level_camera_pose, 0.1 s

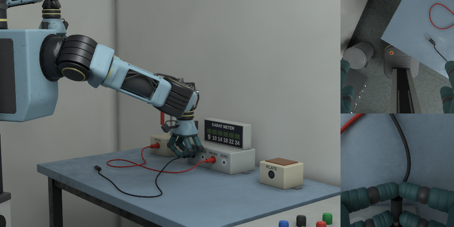R 46 409 1813, 0 100 1, -62 -1 78, 0, tips 19 -5 109, 19 8 109, -19 10 108, -19 -12 108. L -381 85 1831, 0 100 0, 93 0 -36, 112, tips 19 66 131, 19 -66 131, -19 -66 131, -19 66 131. Base. Camera 435, 0 14 99, 100 0 0
R511602703500600501438499578000t500500500i500500500m500500500r500500500 L405521708500600500593500464112t500500500i500500500m500500500r500500500 B500500500

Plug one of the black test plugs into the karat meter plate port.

R513603705500600501438499579000t500503499i500497498m500498499r500503498
